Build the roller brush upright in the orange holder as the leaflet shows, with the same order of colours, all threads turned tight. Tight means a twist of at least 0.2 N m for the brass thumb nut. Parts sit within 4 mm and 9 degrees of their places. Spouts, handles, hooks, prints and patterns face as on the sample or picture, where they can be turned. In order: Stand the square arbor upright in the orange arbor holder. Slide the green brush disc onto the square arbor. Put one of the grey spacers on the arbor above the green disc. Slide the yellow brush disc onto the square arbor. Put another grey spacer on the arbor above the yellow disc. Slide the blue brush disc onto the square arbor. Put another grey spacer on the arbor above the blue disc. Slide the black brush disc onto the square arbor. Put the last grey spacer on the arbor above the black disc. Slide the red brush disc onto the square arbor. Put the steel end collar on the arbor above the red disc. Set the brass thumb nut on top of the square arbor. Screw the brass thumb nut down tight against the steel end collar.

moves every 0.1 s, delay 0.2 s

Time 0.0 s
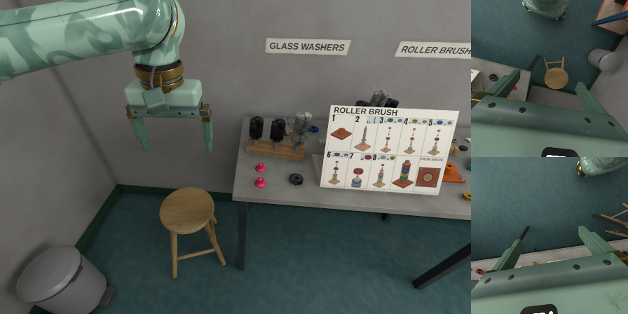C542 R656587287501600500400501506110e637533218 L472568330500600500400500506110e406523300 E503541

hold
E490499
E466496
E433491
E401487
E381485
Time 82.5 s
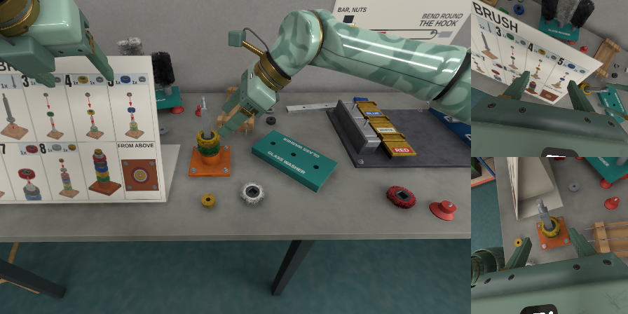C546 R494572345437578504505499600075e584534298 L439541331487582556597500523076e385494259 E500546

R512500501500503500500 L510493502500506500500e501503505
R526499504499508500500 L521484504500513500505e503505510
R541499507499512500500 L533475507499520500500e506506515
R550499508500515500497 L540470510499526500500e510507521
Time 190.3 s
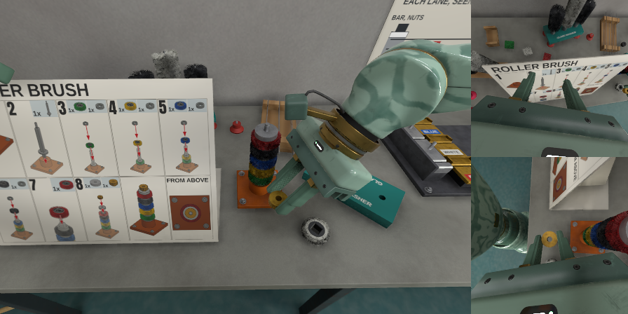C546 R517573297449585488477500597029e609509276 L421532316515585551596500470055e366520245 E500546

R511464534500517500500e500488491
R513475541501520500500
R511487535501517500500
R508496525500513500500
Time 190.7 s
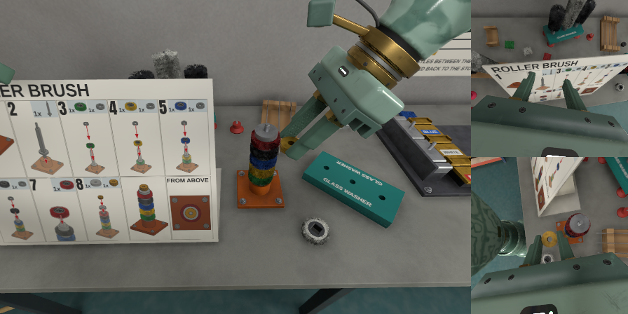C546 R520554309447585498497500600029e610502271 L421532316515585551596500470055e366520245 E500546

R505500514500507500500
R502500506501503500500
hold
hold
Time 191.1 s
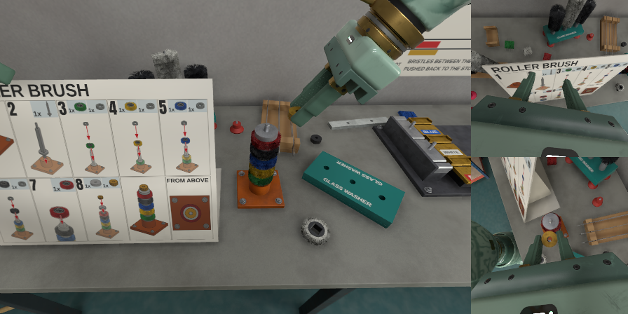C546 R524551320448585508516501599029e609501271 L421532316515585551596500470055e366520245 E500546

hold
hold
R493501500
R484501502
R477502504
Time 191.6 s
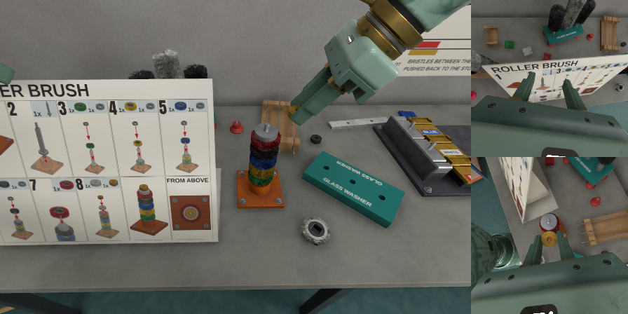C546 R524551321448585510518500598029e608500271 L421532316515585551596500470055e366520245 E500546

R475503504
R482505502500500500500
R492506501
R498505500
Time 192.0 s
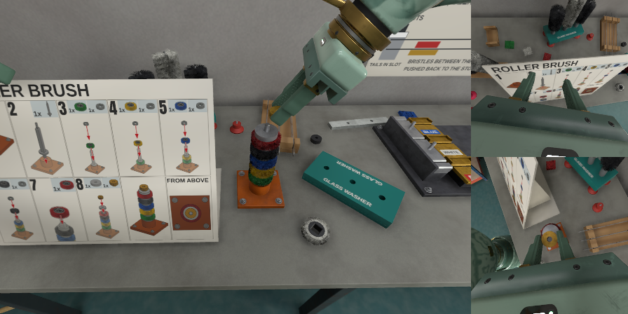C546 R515552323448585509517500598029e601499276 L421532316515585551596500471055e366520245 E500546

hold
hold
hold
R500500500
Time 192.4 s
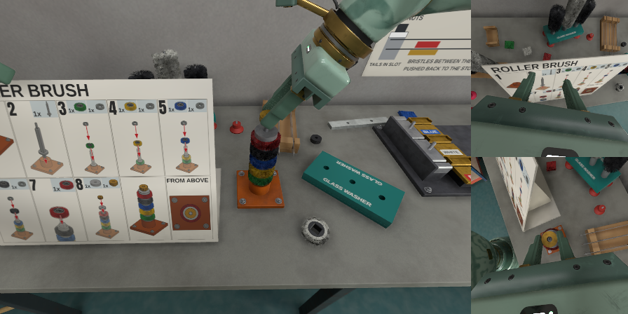C546 R513554323448585509517500598029e601500277 L421532316515585551596500470055e366520245 E500546

R500502500
R500503500
R500503500
R500504500
R500504499
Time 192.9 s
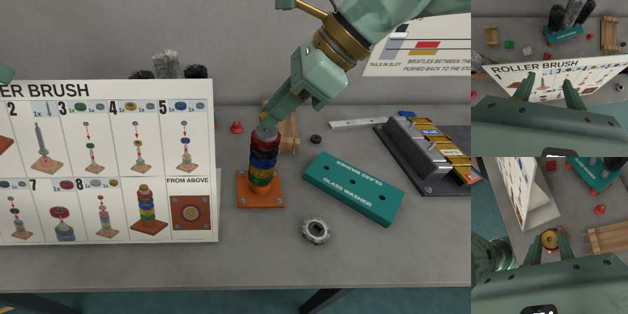C546 R513555323448585509517500598029e601500278 L421532316515585551596500470055e366520245 E500546

R500504499
R500503499
R500503499
hold
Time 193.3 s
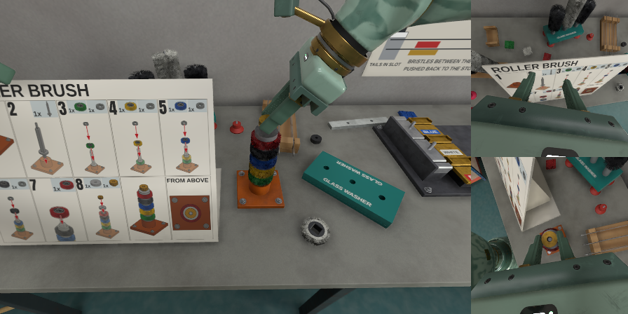C546 R513557323448585509517500598029e601501278 L421532316515585551596500470055e366520245 E500546

hold
R500500500
hold
hold
hold
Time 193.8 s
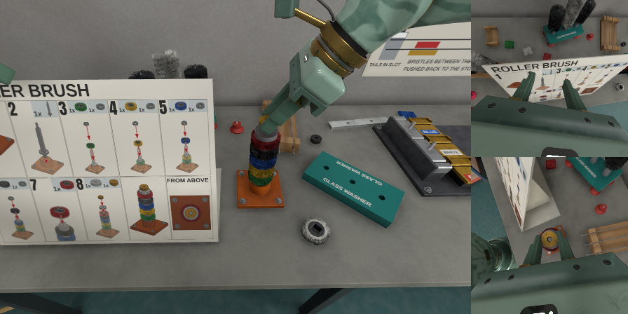C546 R513557323448585509517500598029e601501278 L421532316515585551596500470055e366520245 E500546

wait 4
R500499500500500500515
hold
hold
R500500499
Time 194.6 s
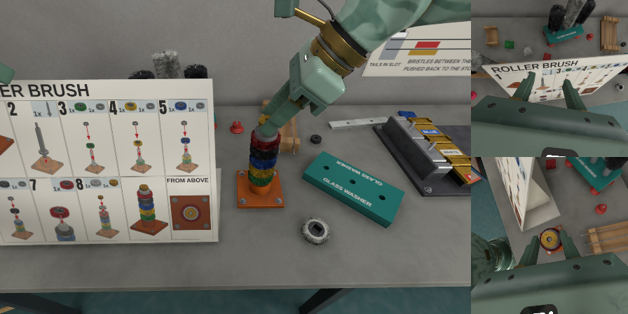C546 R513557323448585509517500598044e601501278 L421532316515585551596500470055e366520245 E500546

R500500499500500498500
R500501499498500492500
R500501499497499485500
R500501499497499482500
R501501499497500482500
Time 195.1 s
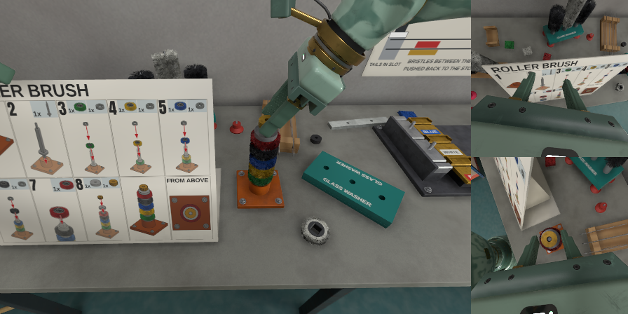C546 R513557323452587508517500598044e598499279 L421532316515585551596500470055e366520245 E500546

R502501499497500482500
R502502499497500482500
R502502499497500482500
R502502499498500484500
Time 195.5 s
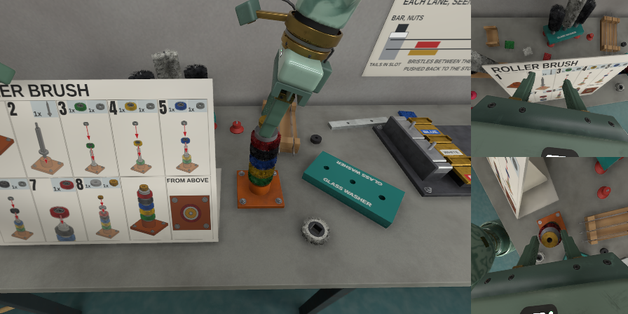C546 R514558323477597503517501599044e584492281 L421532316515585551596500471055e366520245 E500546

R501501499499500490500e483499503
R501501499
R501501499500500499500
hold
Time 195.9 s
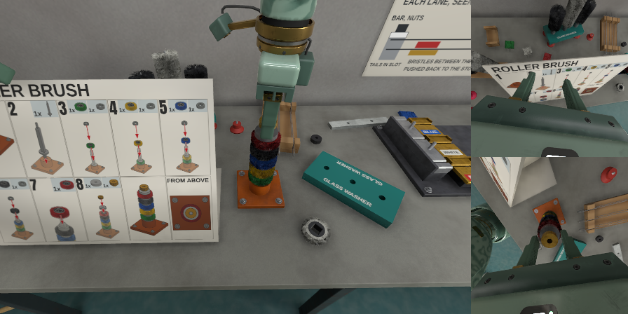C546 R514559323499600500517500599044e572489282 L421532316515585551596500471055e366520245 E500546

R500499499
hold
R500499500500498500500
R500496500500492500500
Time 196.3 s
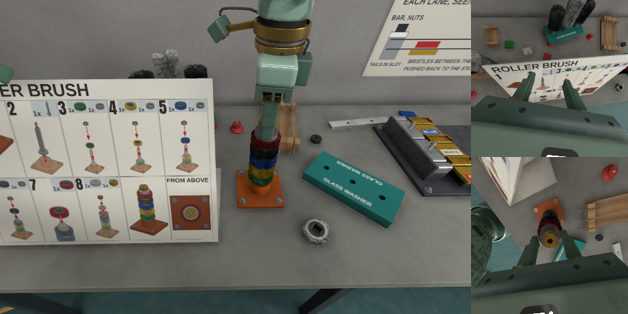C546 R514559323500600500517500599044e572489282 L421532316515585551596500470055e366520245 E500546

R499494500500482500500
R500495500500467500500
R500498500500456500500
R500500499500451500500
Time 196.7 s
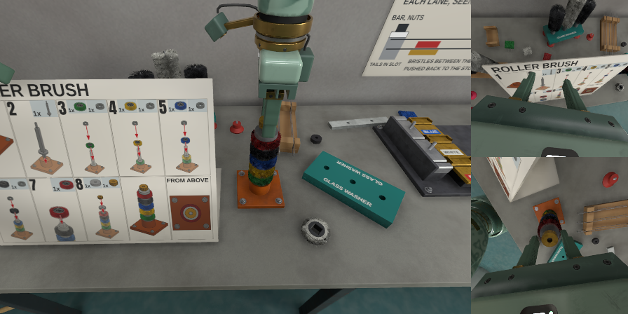C546 R514557323500600499503501600044e572489282 L421532316515585551596500470055e366520245 E500546

R500500499501450500500
R500500499500450500500
R500499500500450500500
R500499500500449500500e500501501
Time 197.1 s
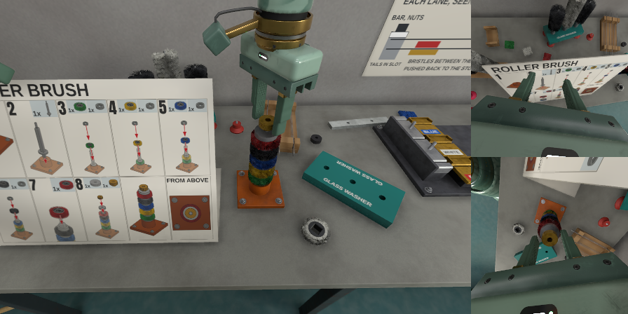C546 R514557323500600500438500578044e574491284 L421532316515585551596500470055e366520245 E500546

R500499499501452500500
R500499499501464500500
R501500499500480500481
R501500500500498500500
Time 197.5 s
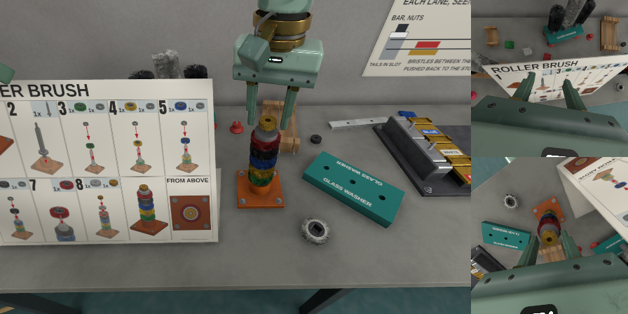C546 R514557323500600500401500515044e574492285 L421532316515585551596500470055e366520245 E500546

R500500500500515500500
R500500499500534500500
R500500499499547500500
R500500499499551500495
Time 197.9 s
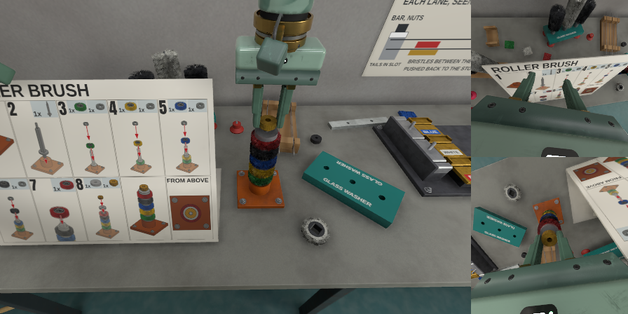C546 R514557323500600500400500508028e575493285 L421532316515585551596500470055e366520245 E500546

R500500499500552500500e497494496
R500500499500552500500
R500500499499552500500
R500500499499552500500
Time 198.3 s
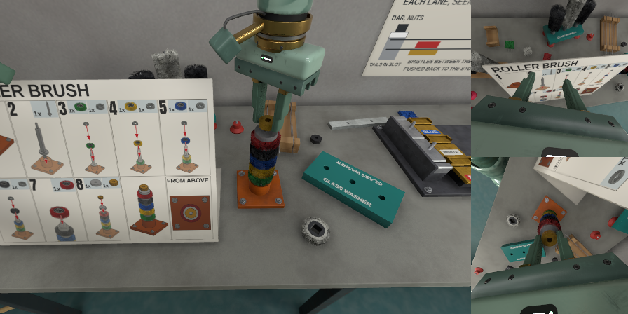C546 R514558323500600500439500579028e573491284 L421532316515585551596500470055e366520245 E500546

R500500499499552500500
R500500499499553501500e497494495
R500500499499553501500
R501500499499552500500e501501501
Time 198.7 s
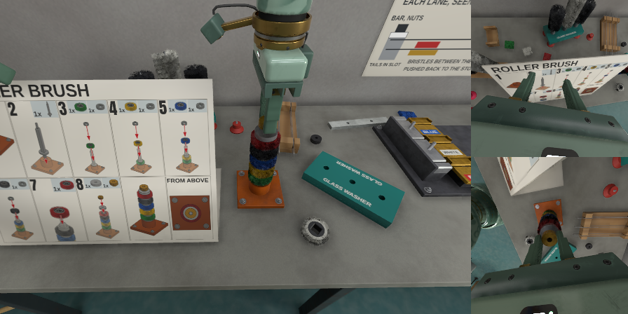C546 R514558323500600500503500600028e572490283 L421532316515585551596500470055e366520245 E500546

R500500499499552500500
R500500499499552500500
R500500499499552500500e499500500
R500500499499552501500e503503502
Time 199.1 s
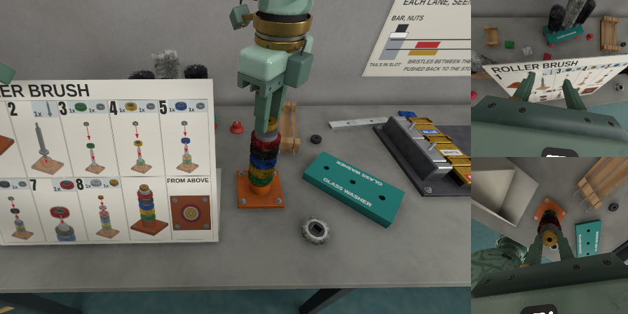C546 R514558323500600500573500569028e572489282 L421532316515585551596500470055e366520245 E500546

R500500499499552501500
R500500499499552501500
R500500499499552500500e502502501
R500500499500552500500
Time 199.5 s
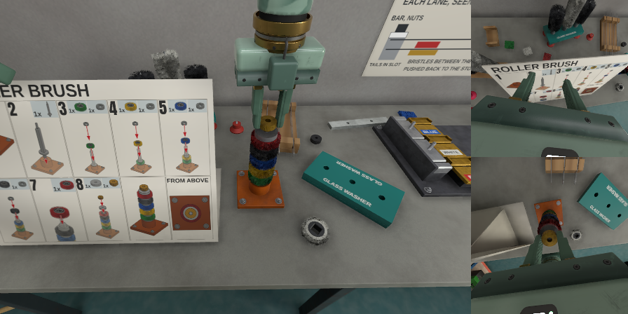C546 R514558323500600500600500497028e571488282 L421532316515585551596500470055e366520245 E500546

R500500499500553501500
R500500499500553501500
R499500499499552500500e504504502
R500500499499552500500
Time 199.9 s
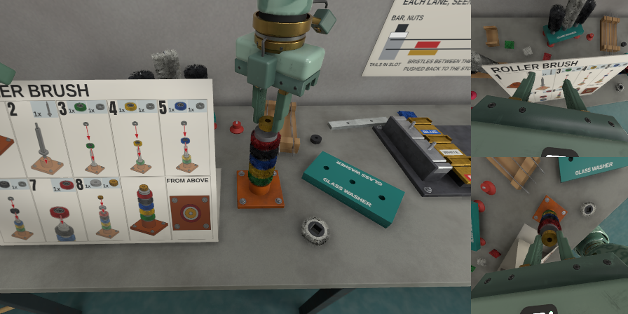C546 R514558323500600500561500421028e571487281 L421532316515585551596500470055e366520245 E500546

R500500500500552501500
R500500499500552501500
R500500499500549500500
R500500500499537500500
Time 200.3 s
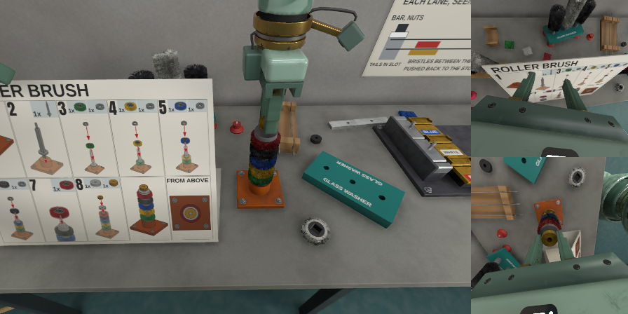C546 R514558323500600499497499400028e571488282 L421532316515585551596500470055e366520245 E500546

R500500500499523500500
R500500499500511500500
hold
hold
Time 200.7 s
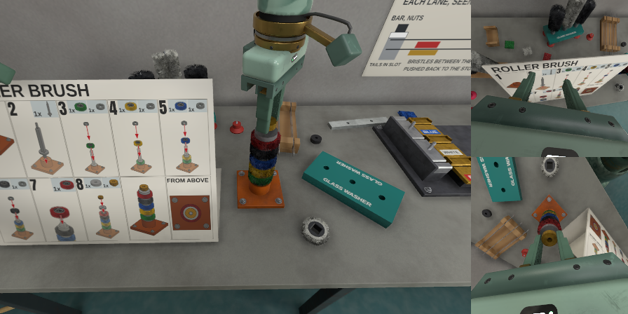C546 R514558323500600499444500417028e570486281 L421532316515585551596500470055e366520245 E500546

R500500500500499500516
R499501500500492500500
R499501500500483500500
R500500500500468500500
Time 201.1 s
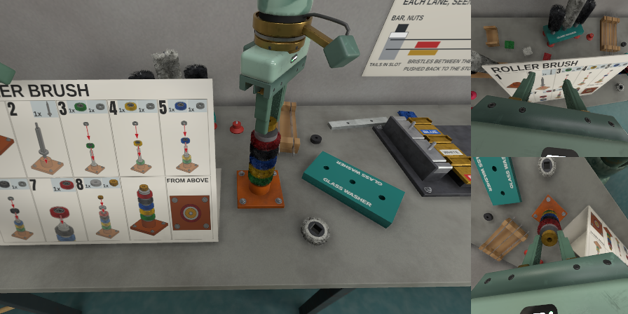C546 R514558323500600500442500418044e570486280 L421532316515585551596500470055e366520245 E500546

R500500500500454500500
R500500500500448500500
R500500500500447500500
R500499499500447500500
